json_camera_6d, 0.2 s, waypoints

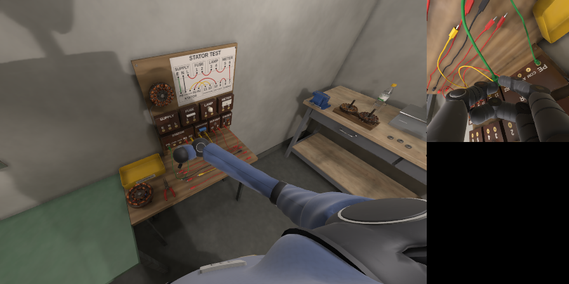R -156 60 972, -4 1 100, -91 -42 -4, 0, tips 0 -10 173, 15 9 173, -15 -25 120. Base. Head -20 45. Camera 930, 0 -70 -71
{"arm": {"position": [-0.156, 0.060, 0.972], "rotation": [-0.416, 0.909, -0.023, -0.909, -0.416, -0.035], "gripper": 0.000, "thumb": [0.000, -0.010, 0.173], "index": [0.015, 0.009, 0.173], "middle": [-0.015, -0.025, 0.120]}, "base": [0.000, 0.000, 0.000], "head": [-0.342, 0.792]}

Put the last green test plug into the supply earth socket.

{"arm": {"position": [-0.196, 0.041, 0.942], "rotation": [-0.313, 0.947, -0.077, -0.936, -0.321, -0.142], "gripper": 0.000, "thumb": [0.000, 0.008, 0.161], "index": [0.015, -0.010, 0.163], "middle": [-0.015, -0.025, 0.120]}, "base": [0.000, 0.000, 0.000], "head": [-0.342, 0.792]}
